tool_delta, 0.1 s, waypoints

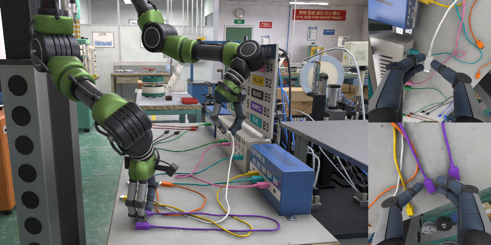R -92 366 682, 0 100 0, -30 0 -95, 28, tips 0 -23 145, 12 22 146, -12 22 147. L 134 230 942, -1 100 -1, -95 -1 -31, 10, tips 0 11 144, 12 -16 147, -12 -18 145. Base. Camera 383, 0 22 98, 100 0 0

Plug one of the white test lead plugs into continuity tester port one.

R500500500500500500490t500505500i500496500m500495500 L501500500500500500490t500474484i500525488m500521491 B500500500
